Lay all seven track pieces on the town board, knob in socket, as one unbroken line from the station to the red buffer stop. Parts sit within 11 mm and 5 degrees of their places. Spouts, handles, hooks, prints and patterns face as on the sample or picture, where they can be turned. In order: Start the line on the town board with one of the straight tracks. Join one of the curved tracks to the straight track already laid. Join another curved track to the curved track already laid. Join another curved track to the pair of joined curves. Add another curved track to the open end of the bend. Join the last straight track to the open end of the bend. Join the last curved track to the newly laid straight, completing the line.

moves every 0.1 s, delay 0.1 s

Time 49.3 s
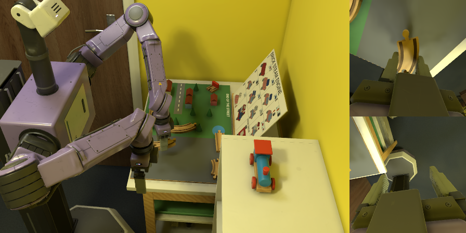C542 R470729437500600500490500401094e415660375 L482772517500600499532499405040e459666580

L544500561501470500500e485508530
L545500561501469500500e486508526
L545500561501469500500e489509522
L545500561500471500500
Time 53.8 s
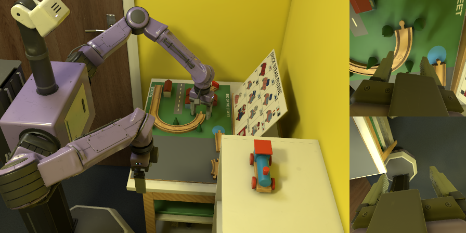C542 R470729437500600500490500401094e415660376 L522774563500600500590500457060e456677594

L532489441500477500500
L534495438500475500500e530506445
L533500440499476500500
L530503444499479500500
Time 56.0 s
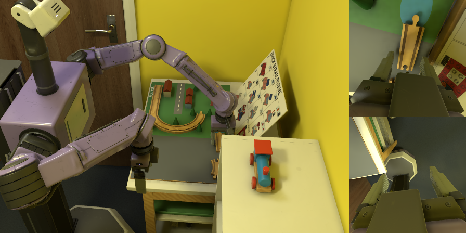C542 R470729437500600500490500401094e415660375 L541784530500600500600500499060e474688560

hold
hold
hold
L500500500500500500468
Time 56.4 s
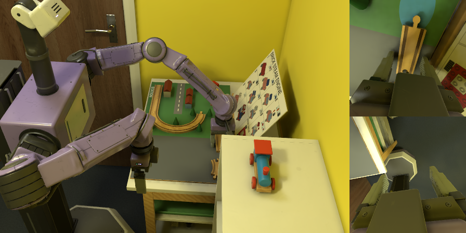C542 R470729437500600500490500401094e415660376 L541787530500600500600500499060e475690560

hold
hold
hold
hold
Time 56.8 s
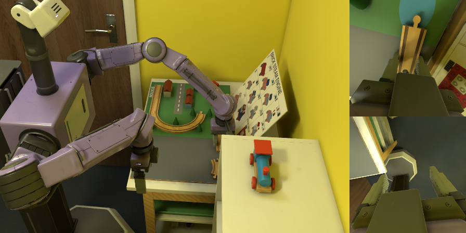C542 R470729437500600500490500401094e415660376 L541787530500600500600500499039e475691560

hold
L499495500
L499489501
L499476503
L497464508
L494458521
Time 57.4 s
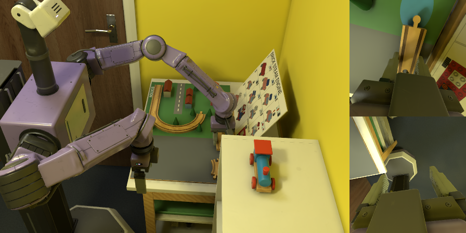C542 R470729437500600500490500401094e415660376 L541783530500600500600500499039e474688561

L489459536500501500500
L485469551500502501500e480474543
L481481562e478482549
L479492569500503501500e476489552
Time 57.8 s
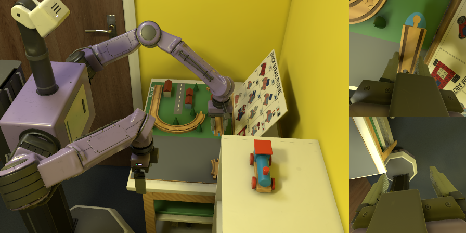C542 R470729437500600500490500401094e415660376 L538771541500600500600500498039e470678569

L478498572500503501500e474494551
L478500572500503500500
L478501572500503500500
L479503571500503500500
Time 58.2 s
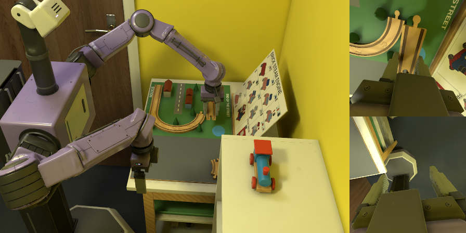C542 R470729437500600500490500401094e415660375 L531770564500600500600500494039e461675585

L480507567e473507538
L483516556e480512530
L487524542501501501500e488516521
L492530526
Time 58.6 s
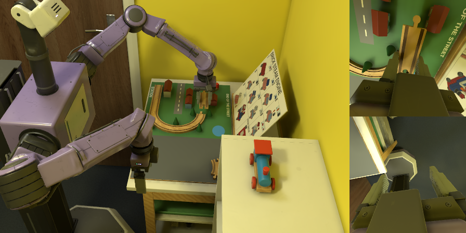C542 R470729437500600500490500401094e415660375 L524774586500600500600500492039e452678599

L496530513
L499524505
L500516502
hold
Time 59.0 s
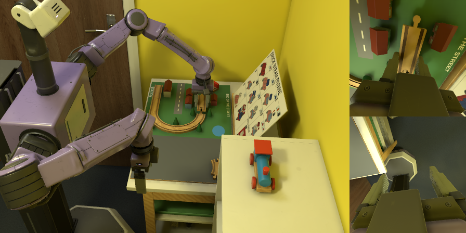C542 R470729437500600500490500401094e415660376 L523781589499600500600501492039e453682600

L500503500
hold
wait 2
L499501500
L499503500
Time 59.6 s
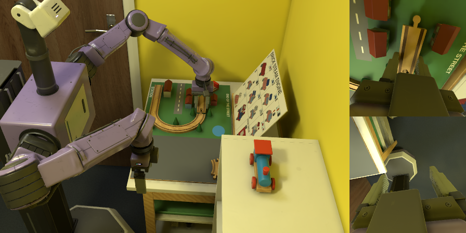C542 R470729437500600500490500401094e415660376 L523783589500600500600500492039e454683600

L499505500
L500506500
L500507499
L501507499
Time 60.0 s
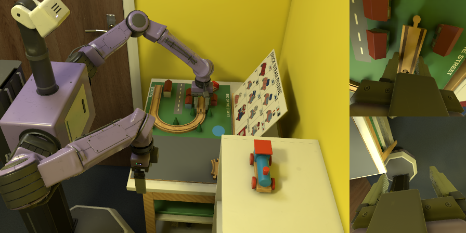C542 R470729437500600500490500401094e415660376 L523784589500600500600500492039e454683600

L500508499500501499500
L500507500
L500505500
hold
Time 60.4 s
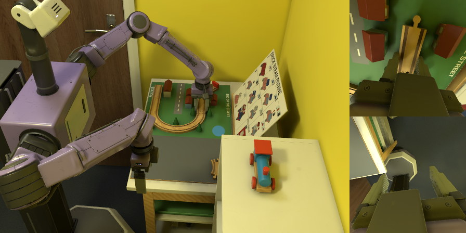C542 R470729437500600500490500401094e415660376 L523787589500600500600500491039e455684599

hold
hold
L500500500500500500510
hold
hold
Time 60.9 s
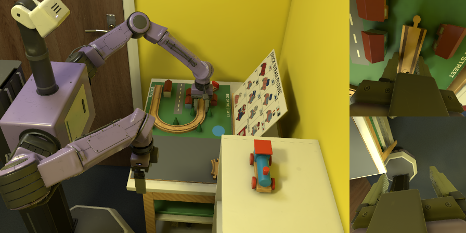C542 R470729437500600500490500401094e415660376 L523787589500600500600500491049e455684599

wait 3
L500495500
L500489499500501500500
L500476497500507500500
L500464494500515500500e488488507
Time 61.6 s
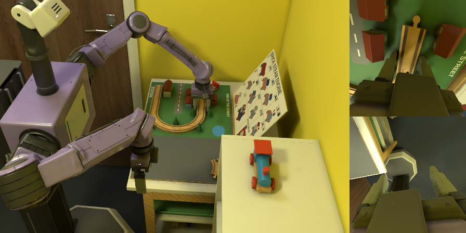C542 R470729437500600500490500401094e415660376 L523786589500600500600500491049e455684599

L502457484500531500500e489488506
L503459471500545500511e493491503
L505470455500556501500e504495494
L507482441500561501500e513499486
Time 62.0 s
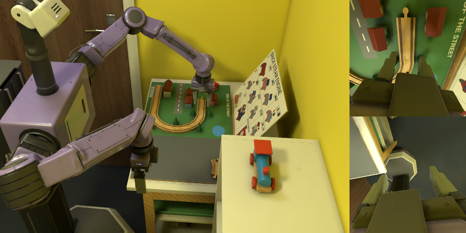C542 R470729437500600500490500401094e415660376 L524774585501600500594499465060e451680601

L508492432500562501500e521502478
L509497427500563500500e525504473
L509499424500563500500e526506470
L509500423500563500500e527510467
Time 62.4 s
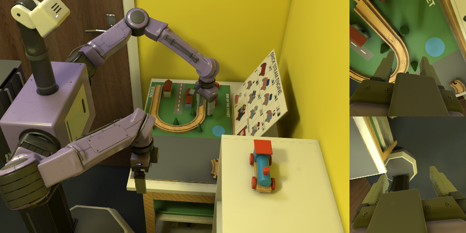C542 R470729437500600500490500401094e415660376 L526770565500600500552500414060e456680595

L509500423499563500500
L509500423499563500500
L509500423499563500500
L508500423499563500500e523517456
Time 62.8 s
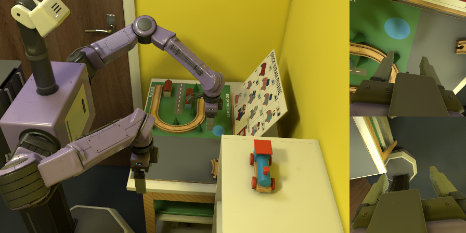C542 R470729437500600500490500401094e415660376 L530770541500600500486500401060e465683584

L508500423500563500500e521520453
L508500424500563499500e519521450
L508501428499563499500e516523450
L507503435499563499500e512524453
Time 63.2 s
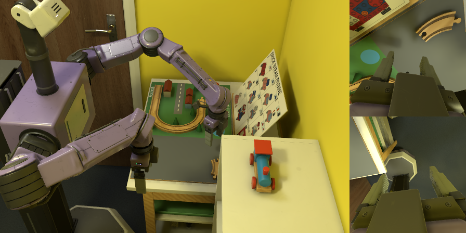C542 R470729437500600500490500401094e415660376 L533770517500600501426500433060e472688569

L505506449499559500500e508524461
L504509464500553500500e504520470
L503511479500538499500e503516481
L502511490500523499500
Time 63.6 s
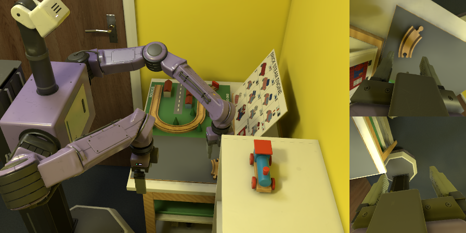C542 R470729437500600500490500401094e415660376 L535772498499600500400499498060e476697554

L501509496
L500506499
hold
hold
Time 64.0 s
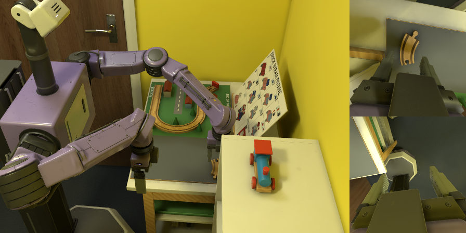C542 R470729437500600500490500401094e415660376 L535774497500600500401500512060e476699553

hold
hold
L500505500
L500511500
L500521500
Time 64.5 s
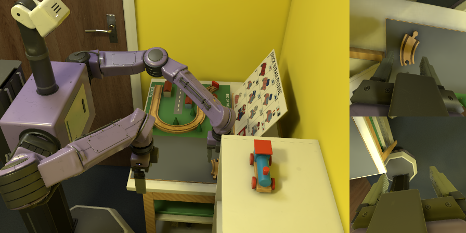C542 R470729437500600500490500401094e415660376 L535775497500600500401500512060e476699553

L500527500
L500528500
L500525500
L500518500
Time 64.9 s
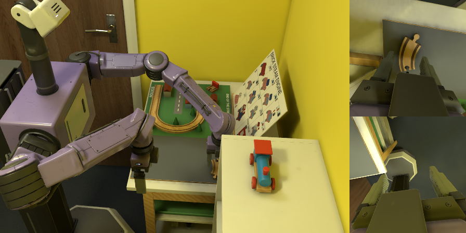C542 R470729437500600500490500401094e415660376 L535782497500600500401500512060e476703552

L499512500
hold
hold
hold
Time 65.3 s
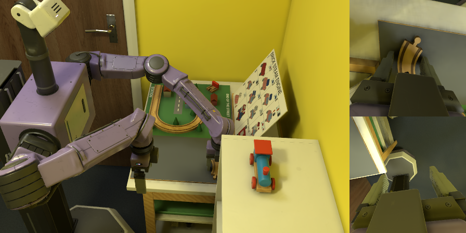C542 R470729437500600500490500401094e415660376 L535787497500600500401500512060e476705551

L500500500500500500468
hold
hold
hold
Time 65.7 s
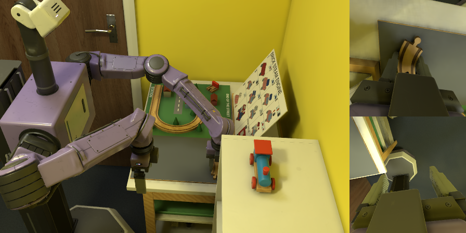C542 R470729437500600500490500401094e415660376 L535787497500600500401500512040e476705551

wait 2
L500495500
L500489501
L500476504e500489510
L500465508500498500500e499484516
L499458521500494500500e498475526
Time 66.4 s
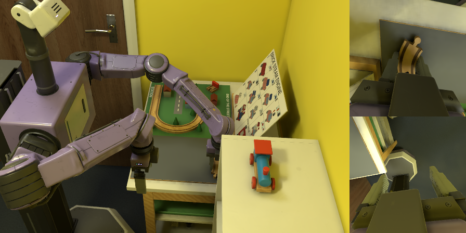C542 R470729437500600500490500401094e415660376 L535784497500600500401500512040e476703552

L498458536500488500500e495472538
L497469553500478501500e492475547
L496481565500469501500
L496492572500459501500
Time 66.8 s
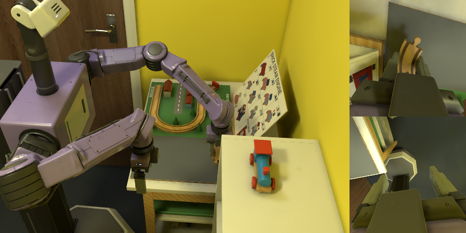C542 R470729437500600500490500401094e415660376 L535772506501600500400501501040e475696562

L496497576500452501500
L496500576500445501500e480488548
L495500576500442501500e478490546
L495501576500440501500e477491542
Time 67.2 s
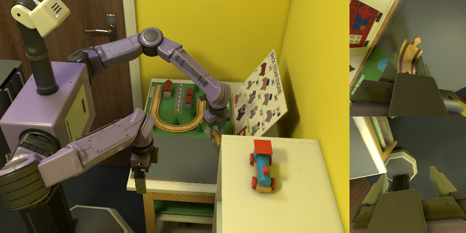C542 R470729437500600500490500401094e415660375 L534770529501600500411500454040e470690578

L495500576500440500500e476491539
L496500576500440500500e476493535
L496500576500440500500e475495533
L496500576500440501500e477498529
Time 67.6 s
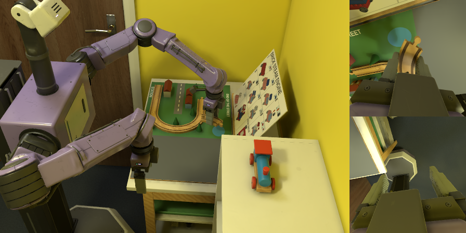C542 R470729437500600500490500401094e415660375 L532770553500600500457500410040e462687591

L496500576500440501500
L496500576500440501500
L496500575500441500500
L496500575501443500500e484502517
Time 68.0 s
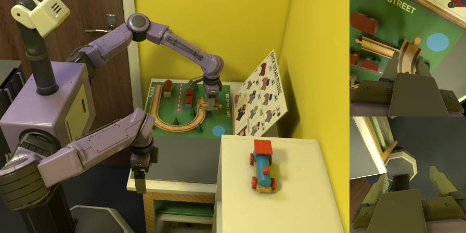C542 R470729437500600500490500401094e415660375 L531770576500600499521499402040e455686600

L495501575501448500500e486504515
L496503574501456500500e489507512
L496507570500464500500e493510509
L497515558500474500500e498514505
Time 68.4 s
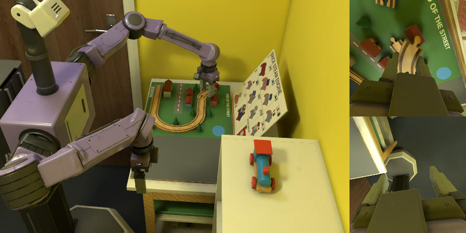C542 R470729437500600500490500401094e415660375 L529770600500600500572500430040e450687605

L497523544500483500500
L498529527501491500500
L499530513
L500524505
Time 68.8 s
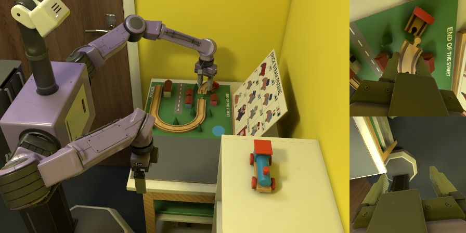C542 R470729437500600500490500401094e415660375 L528776616500600499586500449040e451692606

L500516501
hold
L500503500
hold
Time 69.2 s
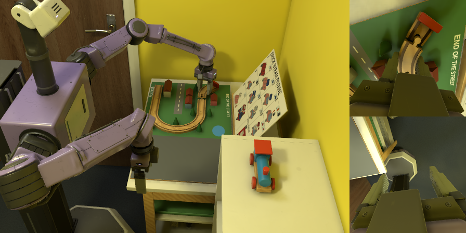C542 R470729437500600500490500401094e415660376 L528783617500600500587500450040e452695605

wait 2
L500500500
L500502500
L500503500
L500505500
